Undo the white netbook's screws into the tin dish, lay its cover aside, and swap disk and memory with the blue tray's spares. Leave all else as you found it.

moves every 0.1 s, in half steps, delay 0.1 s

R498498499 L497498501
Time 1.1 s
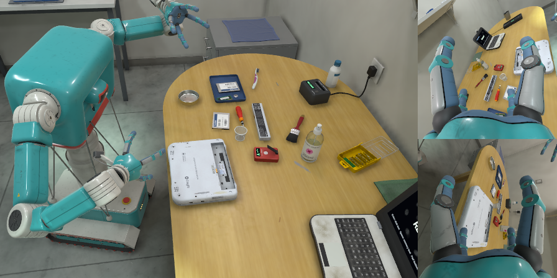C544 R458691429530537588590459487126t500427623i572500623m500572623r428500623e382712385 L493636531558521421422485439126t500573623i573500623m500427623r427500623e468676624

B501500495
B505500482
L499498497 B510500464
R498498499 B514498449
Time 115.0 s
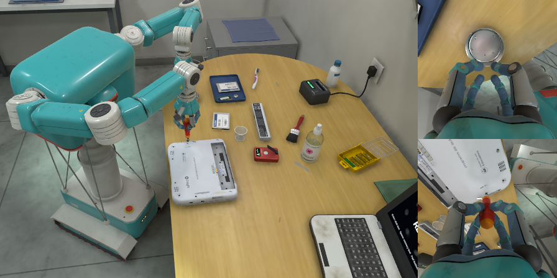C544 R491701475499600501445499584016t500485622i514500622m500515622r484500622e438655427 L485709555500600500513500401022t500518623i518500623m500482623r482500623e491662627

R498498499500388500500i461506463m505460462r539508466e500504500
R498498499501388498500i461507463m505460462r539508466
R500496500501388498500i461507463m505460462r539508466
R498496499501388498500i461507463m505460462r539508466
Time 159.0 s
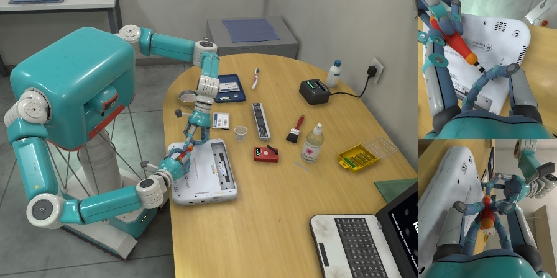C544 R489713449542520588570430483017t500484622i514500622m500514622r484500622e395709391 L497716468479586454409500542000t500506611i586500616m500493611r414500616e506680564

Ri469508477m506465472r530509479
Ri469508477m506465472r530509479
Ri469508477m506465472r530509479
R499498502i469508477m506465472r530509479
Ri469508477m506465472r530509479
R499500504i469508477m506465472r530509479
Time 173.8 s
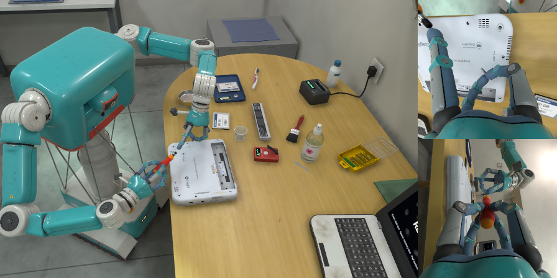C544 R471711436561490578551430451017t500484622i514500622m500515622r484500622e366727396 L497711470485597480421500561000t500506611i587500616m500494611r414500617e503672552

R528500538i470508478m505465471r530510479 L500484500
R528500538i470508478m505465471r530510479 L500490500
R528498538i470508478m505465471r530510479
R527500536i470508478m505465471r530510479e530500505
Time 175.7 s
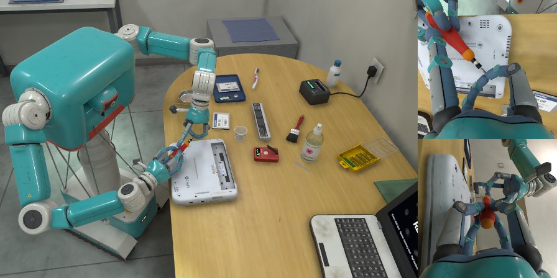C544 R483712452561490578551430451017t500484622i514500622m500515622r484500622e379729400 L497709470486597482421500561000t500506611i588500615m500494611r414500617e503670551

R499496502i470508478m506465471r530510479
R500496504i470508477m506465471r530510479
R502496505i470508477m506465471r530510479
R502498505i470508478m506465471r530510479
R502498505i470508478m506465471r530510479
R502496505i470508478m506465471r530510479
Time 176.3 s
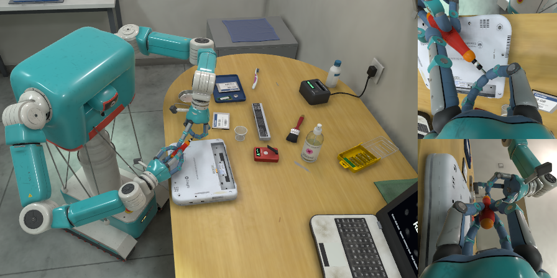C544 R483711452561490578551430451017t500484622i514500622m500515622r484500622e380729400 L497709470486597482421500561000t500506611i588500615m500494611r414500617e503670551

Ri470508478m506465471r530510479
R499498502i470508478m506465471r530510479
Ri470508478m506465471r530510479
Ri470508478m506465471r530510479
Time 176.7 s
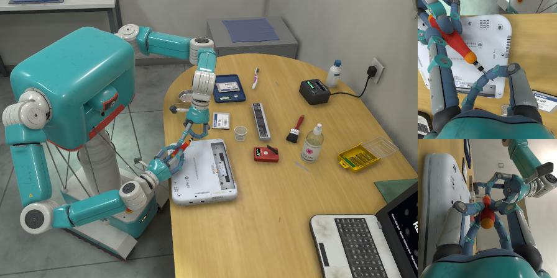C544 R484711453561490578551430451017t500484622i514500622m500515622r484500622e380729400 L497709470486597482421500561000t500506611i588500615m500494611r414500617e503670551

R499496502499500497500i470508478m506465471r530510479
R499498502491502490500i470508478m506465471r530510479
R499498502484504481500i470508478m506465471r530510479
R499498502481504476500i470508478m506465471r530510479
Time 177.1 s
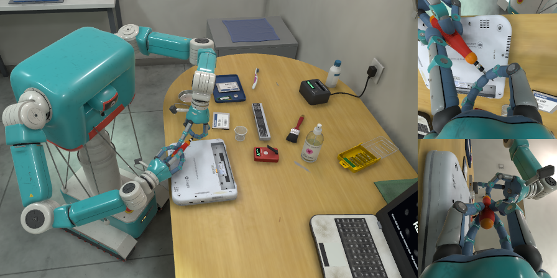C544 R484712453562490578547425454017t500484622i514500622m500515622r484500622e380729400 L497709470486597482421500561000t500506611i588500615m500494611r414500617e503670551

R499498502481502476500i470508478m506465471r530510479
R498498499489502485500i470508478m506465471r530510479
Ri470508478m506465471r530510479
R499496502498500499500i470508478m506465471r530510479
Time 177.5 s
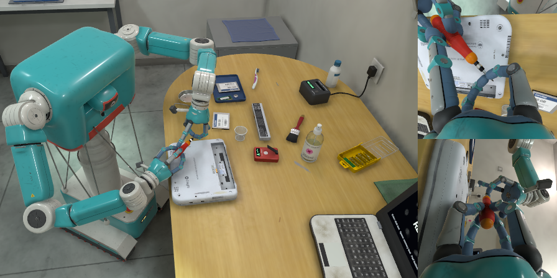C544 R484712453561490578535415461017t500484622i514500622m500515622r484500622e380732403 L497709470486597482421500561000t500506611i588500615m500494611r414500617e503670551

R499496502i470508478m506465471r530510479
Ri470508478m506465471r530510479
Ri470508478m506465471r530510479
R501496503i470508478m506465471r530510479
R500496504502500501500i470508478m506465471r530510479
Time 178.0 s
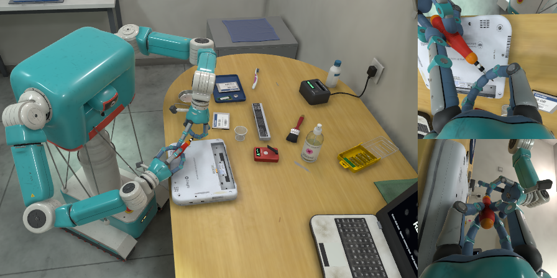C544 R484712453561490578535415462017t500484622i514500622m500515622r484500622e380731403 L497709470486597482421500561000t500506611i588500615m500494611r414500617e503670551

R500496504503500503500i470508478m506465471r530510479
Ri470508478m506465471r530510479
Ri470508478m506465471r530510479
Ri470508478m506465471r530510479
Ri470508478m506465471r530510479
R499498502i470508478m506465471r530510479
R501498503i470508478m506465471r530510479
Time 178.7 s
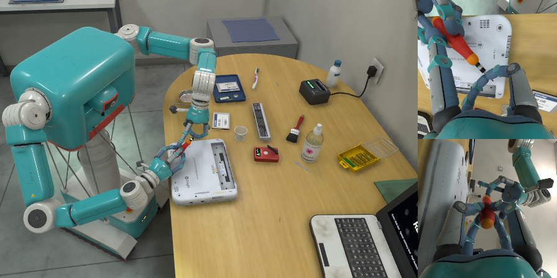C544 R484712454561490578537416460017t500484622i514500622m500515622r484500622e381731403 L497709470486597482421500561000t500506611i588500615m500494611r414500616e503670551

Ri470508478m506465471r530510479
R501496503i470508478m506465471r530510479
R500496504i470508478m506465471r530510479
Ri470508478m506465471r530510479
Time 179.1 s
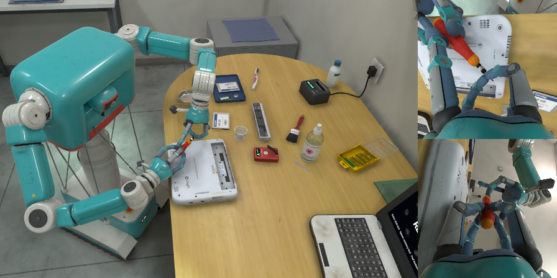C544 R485711454561490578537416460017t500484622i514500622m500515622r484500622e381731403 L497709470486597482421500561000t500506611i588500615m500494611r413500616e503670551

Ri470508478m506465471r530510479
Ri470508478m506465471r530510479
Ri470508478m506465471r530510479
Ri470508478m506465471r530510479 Lt500498499m500503498
Ri470508478m506465471r530510479 Lt500499500i501500499m500501500r499500499
Ri470508478m506465471r530510479 Lt500501500i501500500m500499500r499500500
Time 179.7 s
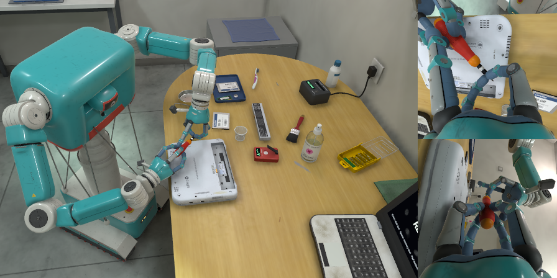C544 R485711454561490578537416460017t500484622i514500622m500515622r484500622e381731403 L497709470486597482421500561000t500506611i588500615m500494611r413500616e503670551

Ri470508478m506465471r530510479 Lt500503500m500498500
Ri470508478m506465471r530510479 Lt500509500i504500497m500492500r495500496
Ri470508478m506465471r530510479 Li506500495r493500494
Ri470508478m506465471r530510479 Li506500495r492500494
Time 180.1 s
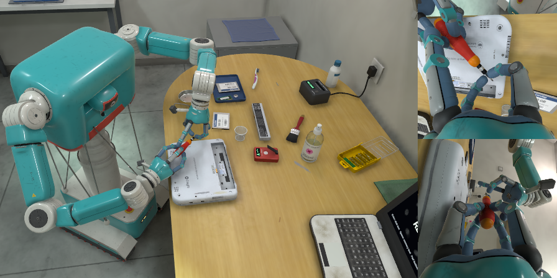C544 R485712454561490578537416460017t500484622i514500622m500515622r484500622e381731403 L497709470486597482421500561008t500511611i590500614m500490611r412500615e503670551

Ri470508478m506465471r530510479 Li504500496r494500495
Ri470508478m506465471r530510479 Li503500497r496500497
Ri470508478m506465471r530510479 Lr498500498
Ri470508478m506465471r530510479 Li504500496
Ri470508478m506465471r530510479
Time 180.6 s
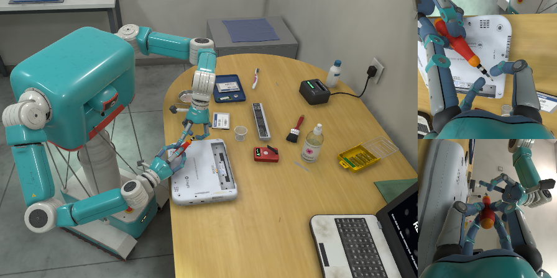C544 R485712454561490578537416460017t500484622i514500622m500515622r484500622e381731403 L497709470486597482421500561016t500515611i591500613m500486611r404500609e503670551

Ri470508478m506465471r530510479 Lr497500498
Ri470508478m506465471r530510479 Li505500496
R496498499i470508478m506465471r530510479 Lr497500497
R493498495i470508478m506465471r530510479 Li502500498r499500499
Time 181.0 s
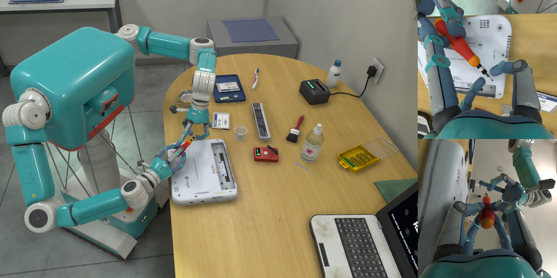C544 R485712454561490578537416460017t500484622i514500622m500515622r484500622e381731403 L497709470486597482421500561016t500515611i592500612m500486611r405500609e503670551

R491498490i470508478m506465471r530510479 Li502500498
R488498487i470508478m506465471r530510479e488496493 Li502500498
R486498486i470508478m506465471r530510479e486496493
R486498486i470508478m506465471r530510479e487498495 L497498501
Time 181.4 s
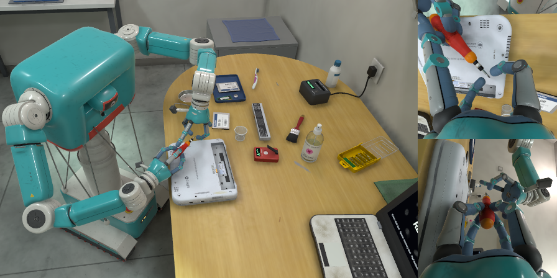C544 R483712452561490578537416460017t500484622i514500622m500515622r484500622e379731402 L497709470486597482421500561016t500515611i593500611m500486611r404500608e503670551

R489498489i470508478m506465471r530510479e490500498 L496498505i503500497
R492498493i470508478m506465471r530510479e494500498 L493500506i503500497
Ri470508478m506465471r530510479 L488502508
Ri470508478m506465471r530510479 L486504510i502500498
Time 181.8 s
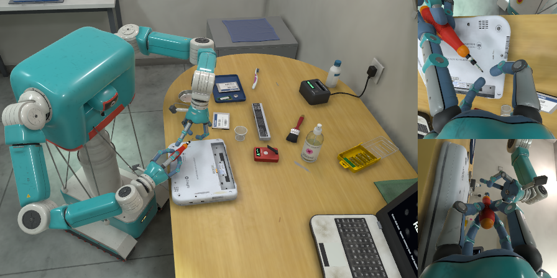C544 R481712450561490578537416460017t500484622i514500622m500515622r484500622e377731401 L497709470486597482421500561016t500515611i594500610m500486611r404500608e503670552

Ri470508478m506465471r530510479 L488502510
Ri470508478m506465471r530510479 L490500509
Ri470508478m506465471r530510479
Ri470508478m506465471r530510479
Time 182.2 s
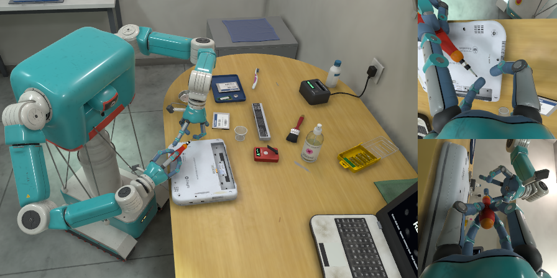C544 R481712449561490578537416460017t500484622i514500622m500515622r484500622e377731401 L494710472486597481421500561016t500515611i594500611m500486611r404500608e504671553

Ri470508478m506465471r530510479 Li502500498
Ri470508478m506465471r530510479
Ri470508478m506465471r530510479
R499494502i470508478m506465471r530510479 Li502500498
R501494503i470508478m506465471r530510479
R502494505i470508478m506465471r530510479
R502496505i470508478m506465471r530510479 Li502500498
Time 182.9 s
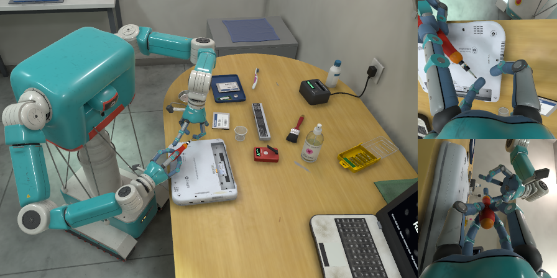C544 R481712450561490578537416460017t500484622i514500622m500515622r484500622e377731401 L494710472486597482421500561016t500515611i592500612m500486611r404500608e504671553

R502496507i470508478m506465471r530510479
R502496507i470508478m506465471r530510479 Li502500498
R504496506i470508478m506465471r530510479 Li502500498
R504496506i470508478m506465471r530510479
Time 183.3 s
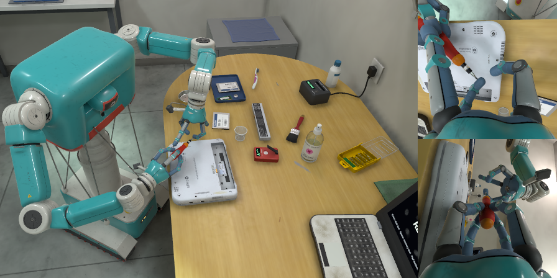C544 R482711451561490578537416460017t500484622i514500622m500515622r484500622e378731401 L494710472486597482421500561016t500515611i591500613m500486611r404500608e504671553

Rt500524484i468508475m505463468r532509477
Rt500527481i465507471m505461464r535509473 Li504500497m500499500
Rt500529478i462507466m504459458r538508468
Rt500530476i461506463m504458457r539507465
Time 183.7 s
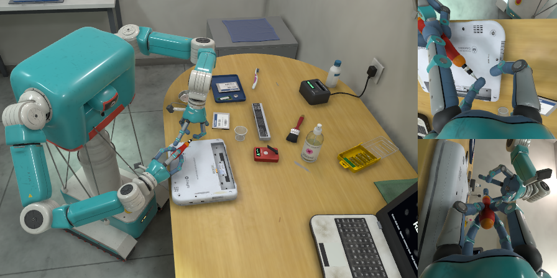C544 R483711451561490578537416460017t500484622i514500622m500514622r484500622e379731401 L494710472486597482420500561016t500515611i590500614m500486611r404500608e504671554

Ri461506463m504460461r539507465 Li503500497
R500496504i461506463m505461464r539507465 Li503500497
R502496507i461506464m505461465r539507466 Li503500497m500499501
R504496508i461506464m505460463r539508466
R504496508i461506464m505460463r539508466
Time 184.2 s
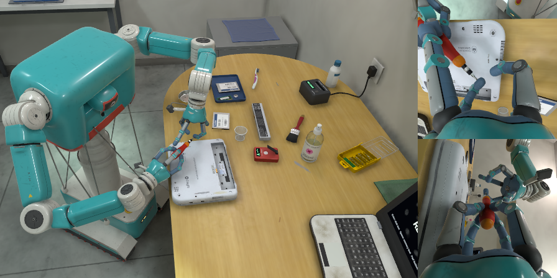C544 R483711451562490578537416460016t500485621i514500622m500515622r484500622e379731401 L494710473486597482420500560016t500515611i593500612m500486611r404500608e504671554

Ri461506464m505460463r539508466
Ri461506464m505461464r539508466
Ri461507464m505461464r539508466
Ri461507464m505460463r539508466
R500496506i461507464m505460463r539508466 L494498498500502500500m500499502
R499498504i461507464m505460463r539508466
R496498500t500530477i461507464m505460463r539508466 Lm500498502
R493498495i461507464m505460463r539508466
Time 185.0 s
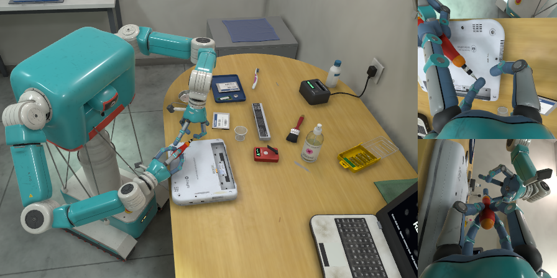C544 R483711452562490578537416460016t500485621i514500622m500515622r484500622e379731401 L495710473486597482420500560016t500515611i593500611m500486611r404500608e504671554

R490496492i461507464m505460463r539508466
R488498491t500528479i463507467m505462466r537508469
R490498492t500523485i469509476m506468475r531510478 L498496499m500500499
R494498493i470508478m506468476r530510480 Lm500501499
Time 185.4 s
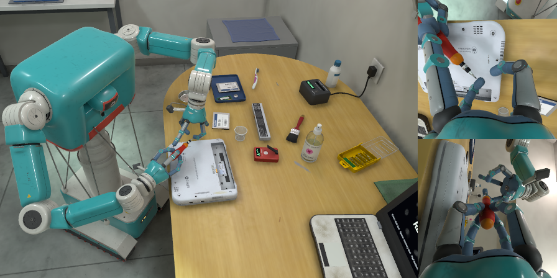C544 R482712450561490578537416460016t500485621i514500622m500515622r484500622e378731401 L494710472486597482421500561018t500515611i593500611m500484612r404500608e504671553

Ri470508478m506465471r530510480
Rt500523485i470508477m506464470r530510479
Ri470508477m506464470r530510479
Ri470508478m506465471r530510479 L499496502
Ri470508478m506465471r530510479 L502490505
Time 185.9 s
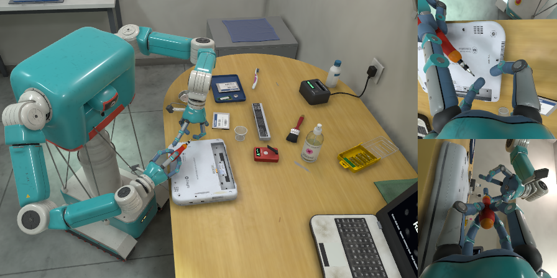C544 R481712449561490578537416460017t500484622i514500622m500514622r484500622e377731401 L494710472486597482421500561017t500515611i593500611m500485612r404500608e504671553

Ri470508478m506465471r530510479 L505482508
Ri470508478m506465471r530510479 L509466516
Ri470508478m506465471r530510479 L513456528502494501500
R497494501497500501500i470508478m506465471r530510479 L509460555507470503500
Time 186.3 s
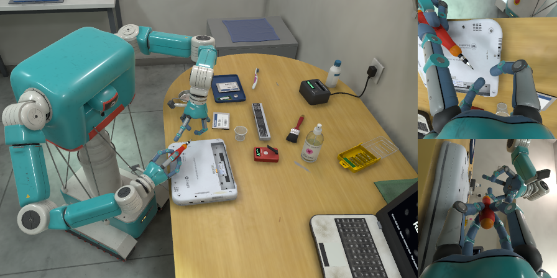C544 R481712449561490578537416460017t500484622i514500622m500514622r484500622e377731401 L496705475486597482420500561017t500515611i593500611m500485612r404500608e504669555

R497494501492500505500i470508478m506465471r530510479 L501472582511444506500
R499492504485500511500i470508478m506465471r530510479 L493488598514426507500
R500490504479500516500i470508478m506465471r530510479 L487502604519414507500
R500490504473500520500i470508478m506465471r530510479 L482510604519408507500
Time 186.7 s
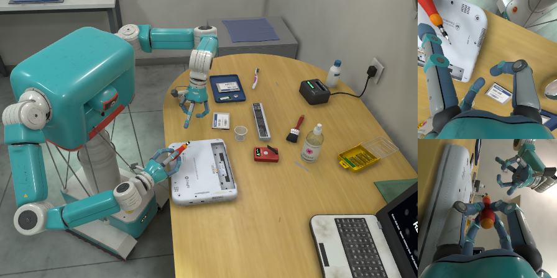C544 R481711449562500579541415467017t500484622i514500622m500514622r484500622e377727397 L496701492489598485403492521017t500515611i593500611m500485612r404500608e507665569

R500490506470498523500i470508478m506465471r530510479e519406445 L482512604517408506500e502484592
R500492511463498518500i470508478m506465471r530510479e525404452 L482510604515408506500
R502492511454494508500t500524484i468508476m505463468r532509477 L482508604516408504500
R505490515438482488500t500523485i470508478m506465471r530510479 L482510604514408503500
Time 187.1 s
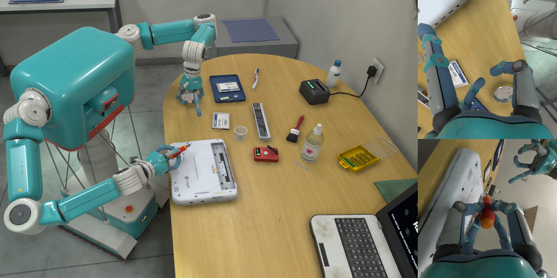C544 R481711451559527576553416489017t500484622i514500622m500514622r484500622e381709387 L492704515493599490412489454017t500515611i593500611m500485612r404500608e507662588

R507486515423468467500i470508478m506465471r530510479 L483510603512408502500
R506482519417458460500i470508478m506465471r530510479 L483510603511408500500
R505476521417450460500i470508478m506465471r530510479e559438503 L482510604511408498500e457474593
R508472524420442463500t500526482i466508473m505462465r534509474e565436509 L483510596510414497500e452474587
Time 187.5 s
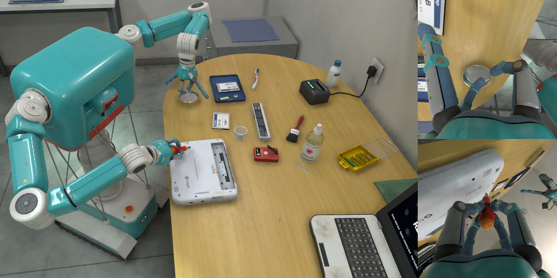C544 R482709454551555566526417548017t500484622i514500622m500514622r484500622e391695384 L488707537497600495462495408017t500515611i593500611m500485612r404500608e501659609

R508472524423438467500t500525483i467508475m505462467r533509476 L484506582507424498500e452480576
R509472527426432470500t500524484i468508476m505463469r532509477 L488504560504444500500
R510474529429428473500t500527481i465507471m505461465r535509472 L492502538503466499500
R512478530433422479500t500529477i462507466m504459458r538508467 L497500518503484499500
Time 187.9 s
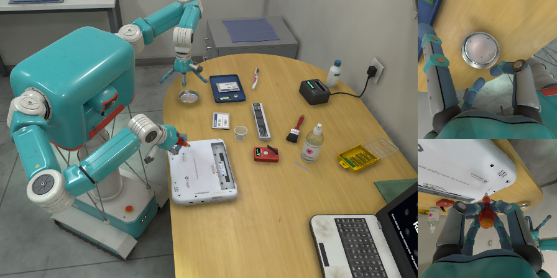C544 R484704459539577551474456586017t500484622i514500622m500514622r484500622e405682388 L485709553500600499510499401017t500515611i593500611m500485612r404500608e491654625

R514478531436418482500t500530476i461506463m504458457r539507465 L500498506
R513480535440414488500i461506464m504460461r539507465
R512482537443410492500i461506464m505461464r539507465
R514486537449408498500i461506464m505461464r539507466
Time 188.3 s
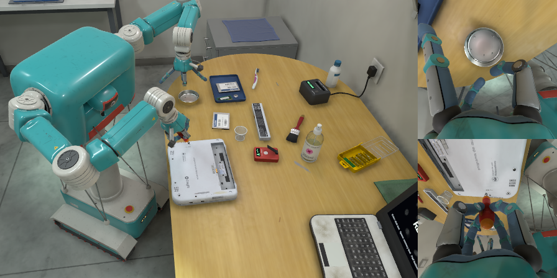C544 R487700465523592530422499562016t500485621i514500622m500514622r484500622e421671399 L485709554500600500514500401017t500515611i593500611m500485612r404500608e489654627

R514488535454408504500i461506464m505460462r539507465
R513490535461414507500i461506464m504460461r539507465
R510492531469422510500i461506464m505460462r539508465
R506494524478440509500i461507464m505460463r539508466
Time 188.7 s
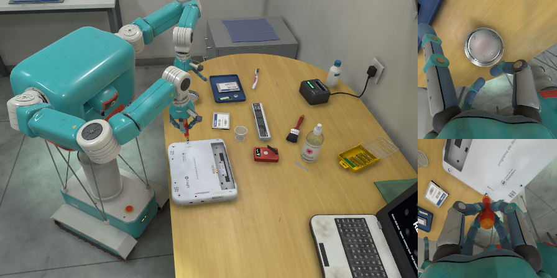C544 R489699472507599509400507501016t500485621i514500622m500515622r484500622e434663416 L485709554500600500514500401017t500515611i593500611m500485612r404500608e489654627

R504496517485460507500t500528479i463507468m505462466r537508469
R501498509492480504500t500523485i469509477m506467475r531510478
Ri470508478m506468475r530510479
Ri470508478m506464471r530510479
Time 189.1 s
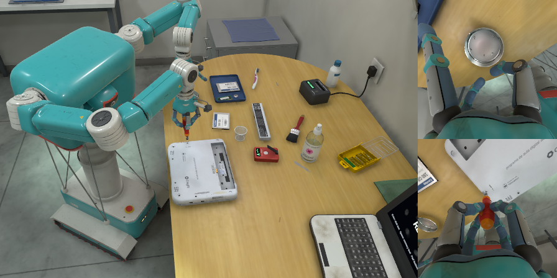C544 R490698475501600500403501475017t500484622i514500622m500515622r484500622e438660425 L485709554500600500514500401017t500515611i593500611m500485612r404500608e489654627

Ri470508478m505464470r530510479
R500496500500508500500t500523485i470508478m505464470r530510479
R502498501500548504500i470508478m505464470r530510479e504494508
R503500503500590506500i470508478m505465471r530510479
R503500503500608504500i470508478m505465471r530510479
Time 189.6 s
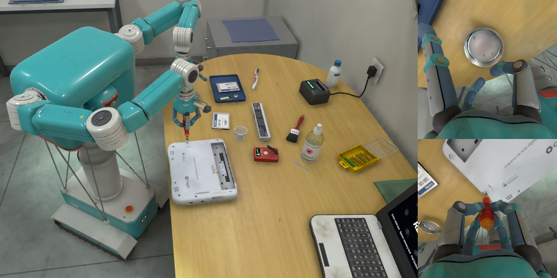C544 R490698474500600500401500489017t500484622i514500622m500514622r484500622e438659426 L485709554500600500514500401017t500515611i593500611m500485612r404500608e489654627

R501498503501612503500t500524484i468508476m505463468r532509477e501494503
R497498501499614502500t500527481i465507471m505461463r535509472
R497496501499608502500t500529478i462507466m504459458r538508468
R497496501500568500500t500530476i461506464m504458458r539507465
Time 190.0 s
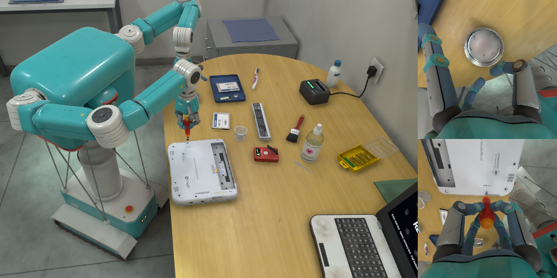C544 R491699475499600501424498565017t500484622i514500622m500514622r484500622e438658427 L485709554500600500514500401017t500515611i593500611m500485612r404500608e489654627

Ri461506464m504460461r539507465
R499498502500504500500t500528479i463507468m505463467r537508469
Rt500524484i469508476m506468476r531510477
R497496501500508500500t500523485i470508478m506467475r530510479
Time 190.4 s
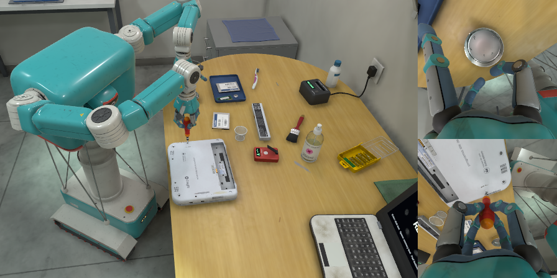C544 R491699475499600502447498585016t500485621i514500622m500515622r484500622e438658426 L485709554500600500514500401017t500515611i593500611m500485612r404500608e489654627

R497496501500546500500i470508478m505464470r530510479e497492497
R497496501500588500500i470508478m505464470r530510479
R499496502499608502500i470508478m505464470r530510479
R500496500499614502500t500524484i468508476m505463468r532509477e498486499
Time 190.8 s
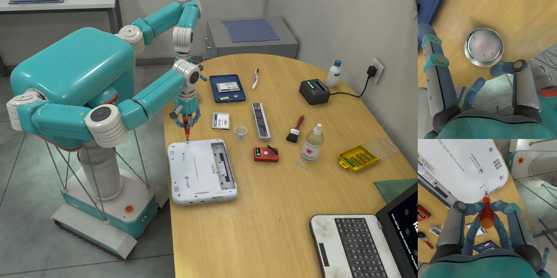C544 R491699475500600502478498597017t500484622i514500622m500514622r484500622e438657426 L485709554500600500514500401017t500515611i593500611m500485612r404500608e489654627

R499498502499614502500t500527481i465507471m505461463r535509472
R497496501500606500500t500529478i462507466m504459458r538508468
R497498501500568500500t500530476i461506463m504458457r539507465
R500496500500526500500i461506464m504460461r539507465
